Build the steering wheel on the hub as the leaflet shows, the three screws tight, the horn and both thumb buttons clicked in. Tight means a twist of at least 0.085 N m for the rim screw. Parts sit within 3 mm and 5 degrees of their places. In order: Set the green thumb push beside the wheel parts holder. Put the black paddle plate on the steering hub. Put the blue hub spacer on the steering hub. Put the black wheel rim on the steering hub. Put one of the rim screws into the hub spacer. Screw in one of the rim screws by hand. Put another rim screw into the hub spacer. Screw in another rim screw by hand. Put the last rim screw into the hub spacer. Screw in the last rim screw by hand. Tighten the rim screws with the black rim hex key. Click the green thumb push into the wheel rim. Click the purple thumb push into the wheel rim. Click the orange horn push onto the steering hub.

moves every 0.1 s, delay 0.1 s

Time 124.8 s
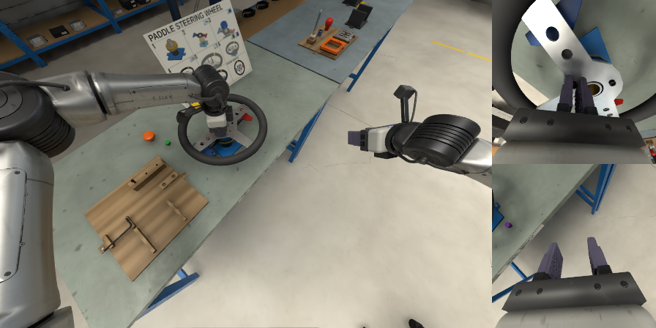C563 R581600323487576563598500521044e646566237 L477617339500600500499500600009e414549292 E500563

L500500500500560500500
L500500500500560500500
L500500500500560500500
L500500501500561500500e499506501
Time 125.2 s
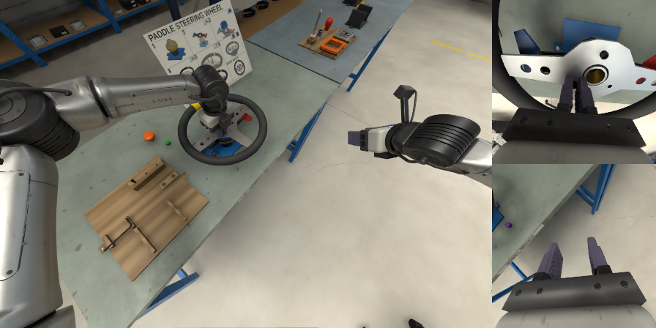C563 R581600323487576563598500521044e646566238 L477617339500600500576500565009e413552292 E500563

L500500501500561500500
L500500501500560500500
L500500501500560500500
L501500501500561500500
